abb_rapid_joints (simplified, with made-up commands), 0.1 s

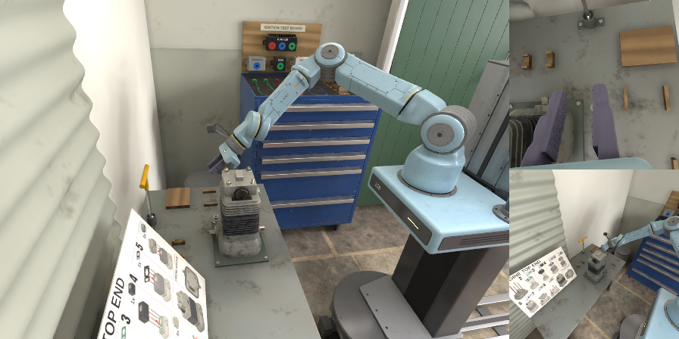R joints 56 71 54 97 50 -21 83, 703 -194 195, 74 8 -66, 11 -99 -1, 26. Torso joints 574. Camera 746 663 691, -18 -84 -51, -98 18 5
MoveAbsJ [56.0,70.5,54.5,96.6,50.2,-20.6,83.5], v10, fine, tool0;
g_MoveTo 26.2;
Set_torso [574.4];

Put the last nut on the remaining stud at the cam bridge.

MoveAbsJ [54.4,72.2,48.2,91.0,43.4,-1.5,71.2], v300, fine, tool0;
